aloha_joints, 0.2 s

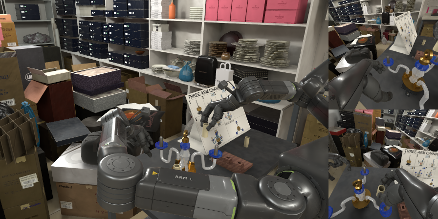R joints 112 24 -81 110 67 -81 106, 498 39 252, 7 43 -90, 99 -16 0, 15, tips 15 32 124, 24 62 125, 6 61 125, -10 43 56, -22 42 51. L joints 110 58 -100 80 129 -56 -4, 572 257 172, -22 -45 -87, -90 44 0, 65, tips 15 -7 125, 24 -87 126, 7 -86 126, -10 -40 66, -22 -39 60. Torso joints 198. Base. Camera -192 635 666, 81 -47 -36, -50 -87 1
[1.924, 1.017, -1.752, 1.399, 2.244, -0.985, -0.072, 0.67, 0.015, -0.007, 0.125, 0.024, -0.087, 0.126, 0.007, -0.086, 0.126, -0.010, -0.040, 0.066, -0.022, -0.039, 0.060, 1.958, 0.424, -1.420, 1.915, 1.169, -1.412, 1.847, 0.16, 0.015, 0.032, 0.124, 0.024, 0.062, 0.125, 0.006, 0.061, 0.125, -0.010, 0.043, 0.056, -0.022, 0.042, 0.051, 0.198, 0.000, 0.000, 0.000]

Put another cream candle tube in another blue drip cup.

[1.928, 1.019, -1.751, 1.402, 2.243, -0.986, -0.069, 0.68, 0.015, -0.007, 0.125, 0.024, -0.087, 0.126, 0.007, -0.086, 0.126, -0.010, -0.040, 0.066, -0.021, -0.039, 0.060, 1.955, 0.297, -1.458, 1.700, 1.147, -1.345, 1.785, 0.00, 0.016, 0.042, 0.121, 0.023, 0.057, 0.124, 0.006, 0.057, 0.123, -0.010, 0.043, 0.056, -0.021, 0.041, 0.052, 0.197, 0.000, 0.000, 0.000]
